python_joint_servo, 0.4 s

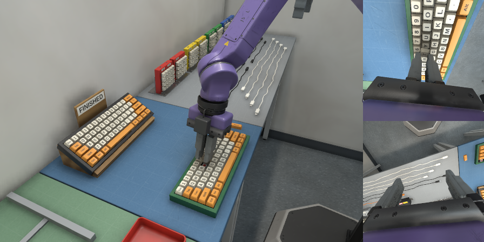R joints 145 31 70 114 105 101 -139, 354 -58 1146, 0 0 -100, 0 100 0, 94. L joints 134 -11 -32 116 53 -34 43, 420 426 880, 0 17 -99, -100 2 0, 14. Torso joints 742. Camera 196 877 1320, 45 -69 -56, -84 -54 0
right.servo_j([2.526, 0.539, 1.226, 1.986, 1.833, 1.770, -2.434])
right.gripper.move(0.094)
left.servo_j([2.332, -0.197, -0.554, 2.021, 0.928, -0.600, 0.744])
left.gripper.move(0.014)
torso.move(0.742)

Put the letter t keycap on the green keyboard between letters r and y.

right.servo_j([2.525, 0.538, 1.226, 1.985, 1.833, 1.770, -2.434])
left.servo_j([2.292, -0.195, -0.585, 1.997, 0.952, -0.634, 0.869])
left.gripper.move(0.011)
